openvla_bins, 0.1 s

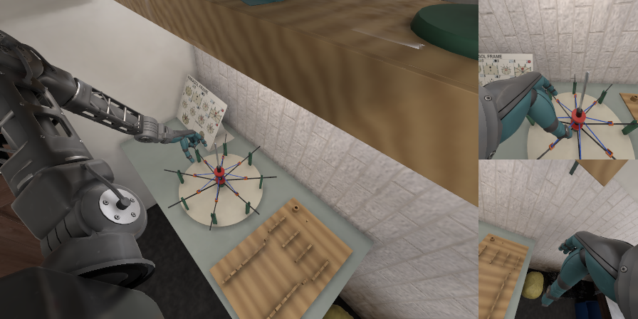R 205 248 242, 0 63 78, 92 -31 25, 96, tips 15 -12 123, 21 106 124, 4 106 125, -13 107 122. L -170 -33 806, 44 72 54, -45 70 -56, 55, tips 15 1 125, 15 -95 125, 7 -44 74, -10 -40 66. Base. Camera 1644, 0 -63 -78

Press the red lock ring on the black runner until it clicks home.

128 128 128 128 128 128 255 128 128 128 128 128 128 128 128 128 128 128 128 125 126 125 128 128 128 145 128 128 128 128 128 128 128 128 128 128 128 128 128 128 128
